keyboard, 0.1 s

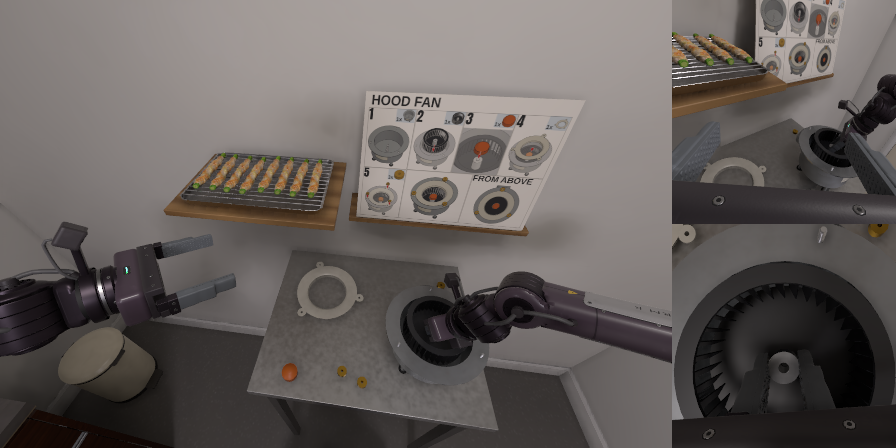R 249 641 286, -8 94 33, 97 0 22, 24. L -193 330 258, 80 22 56, 60 -14 -79, 110. Base. Head 0 44. Camera 777, 0 70 72, 100 0 0

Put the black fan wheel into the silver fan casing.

R> f4 x24
